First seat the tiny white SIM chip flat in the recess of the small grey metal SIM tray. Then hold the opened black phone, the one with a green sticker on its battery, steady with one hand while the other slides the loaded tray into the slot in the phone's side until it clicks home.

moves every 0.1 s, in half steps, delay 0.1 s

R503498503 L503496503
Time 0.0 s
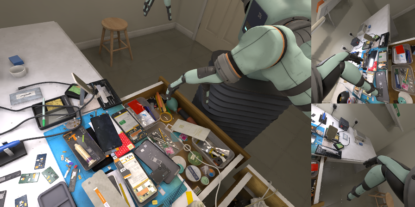C548 R510567423500600500401500511081t513490603i518589604m503590605e554513493 L531578323500600500599500489080t513510603i518411604m503411605e614558284

R503500503 L503500503
R502510501e498504496 L502510501e500502500
R500522503e497512495 L500520503e500510500
R499532502e494522498 L500530503e497524500
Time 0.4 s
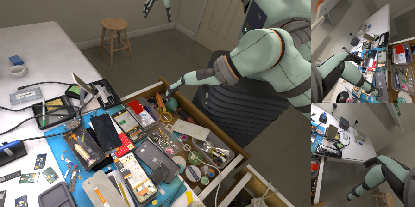C548 R510570424500600500401500511081t513490603i518589604m503590605e554514492 L531581323500600500599500488080t513510603i518411604m503411605e614559284

R499540502498500499500e488532498 L499538502498500499500e497538500
R500546503e487534497 L500546500e500538503
R503540503500500500500e488530498 L502542501e502534501
R504536501e487534497 L506536502e499536502
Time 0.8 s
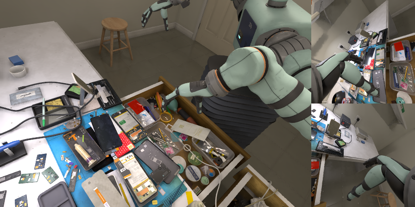C548 R509581424501600500401501511081t513490603i518589604m503590605e551521493 L530591323501600499599499489080t513510603i518411604m503411605e615567285

R503532503e488534498 L503530503e496538502
R500538503e486540501 L502536501501500498500e495544503
R500540503e484544500 L500540503e495548503
R502542501e483544499 L500542503e497548503
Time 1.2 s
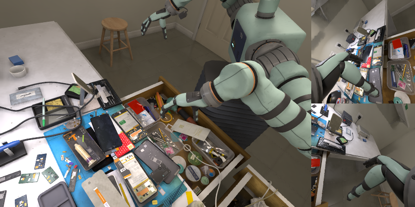C548 R509590424501600500401501512081t513490603i518589604m503590605e549530493 L530600323502600500599498489080t513510603i518411604m503411605e614577286

R503538500e484540500 L502538501e497546503
R504534501e486538499 L504534501e497542503
R503536503501500498500e484540500 L504536501e497542503
R502532501e486538501 L502532501e495538503
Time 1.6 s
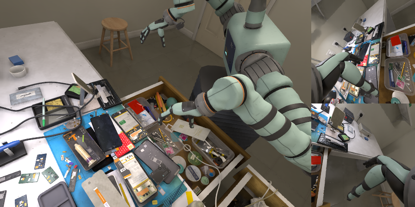C548 R509599424501600500401501511081t513490603i518589604m503590605e545538493 L530610323501600500599499488080t513510603i518411604m503411605e615588287

R502532501e486540501 L502532501e495538503
R502536501e485544503 L502534501e496542505
R502538501e483544502 L502536501e498546506
R503538503e483544502 L503538503e499544507
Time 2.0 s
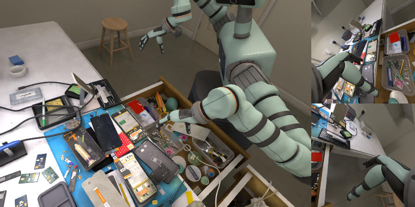C548 R509609424502600500401502511081t513490603i518589604m503590605e542547494 L530620323502600500599498489080t513510603i518411604m503411605e615598288

R504534501e485544503 L504536501e499540507
R504536501e483544502 L504536501e501540508
R503534503e484542500 L504534501e501536508
R499542502500500497500e480550502 L503528503e502530510
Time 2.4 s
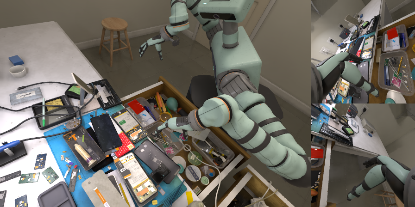C548 R509617424501600500401501511081t513490603i518589604m503590605e539556494 L530627323501600500599499489080t513510603i518411604m503411605e616607290

R493550502498500496500e473562504 L504522501499500502500e504528511
R490542502498500496500e476552504 L503512500500500503500e504518511
R495518503500500497500e487526500 Le506498508
L507496501
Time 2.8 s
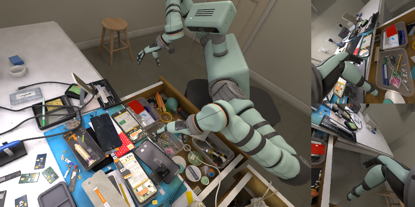C548 R507625424504600500401504511081t513490603i518589604m503590605e535566495 L530630323500600500599500488080t513510603i518411604m503411605e618610293

hold
L502498501
L499500502
hold
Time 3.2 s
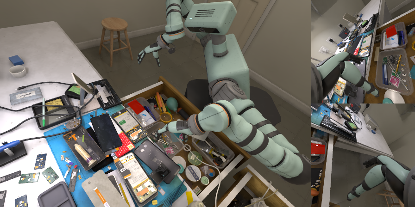C548 R507625424504600500401504511081t513490603i518589604m503590605e535566495 L531630323500600500599500488080t513510603i518411604m503411605e619610293

R502500501 Lm500502500
Li498500500m500517498
Li496500500m500540486
Li496500500m501547466
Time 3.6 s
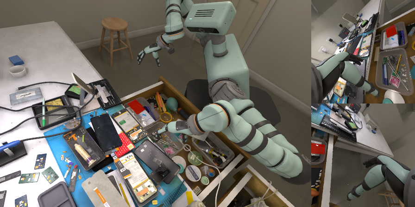C548 R507625424504600500401504511081t513490603i518589604m503590605e535566495 L531630323500600500599500488072t513510603i515411604m503440598e619610293

Li497500500m502534461
Lm502514471
hold
Lm500501496
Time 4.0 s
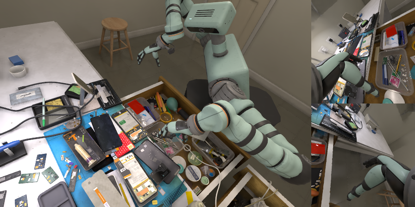C548 R507625424504600500401504511081t513490603i518589604m503590605e535566495 L531631323500600500599500488061t513510603i513411604m505463563e619610293

hold
L489496507500488500500
L473494514500474500500
L464496519499466502500
